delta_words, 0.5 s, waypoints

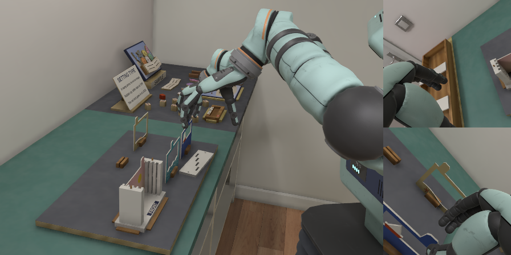R 21 473 1223, 0 100 0, -97 0 24, 26, tips 13 20 104, 18 58 105, 4 59 105. L 55 295 728, 0 100 0, 99 0 15, 81, tips 13 10 103, 18 -89 104, 3 -90 105. Base. Camera 622, 2 39 92, 100 -6 0

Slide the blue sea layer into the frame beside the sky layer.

R down 22 tipaway 0 open 1t500500500i499500500m500500500 L left 1 down 1 near 1 tipaway 0 B500500500
